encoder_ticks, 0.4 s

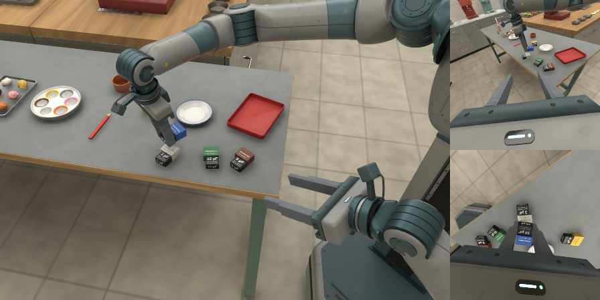R joints 48 64 -42 81 -107 106 9, 538 -598 77, -17 0 -99, -1 -100 0, 37. L joints 39 6 -43 118 -124 74 -11, 502 -193 216, 12 -88 -46, -99 -13 -2, 69. Torso joints 766. Camera 880 86 843, -42 -52 -74, -77 63 0
2595,2773,1573,2966,829,3250,2152,37,2487,2119,1555,3395,642,2888,1924,69,766

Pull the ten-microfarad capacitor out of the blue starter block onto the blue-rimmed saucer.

2517,2815,1621,3087,904,3227,2473,27,2473,2033,1464,3376,487,2925,2014,69,766
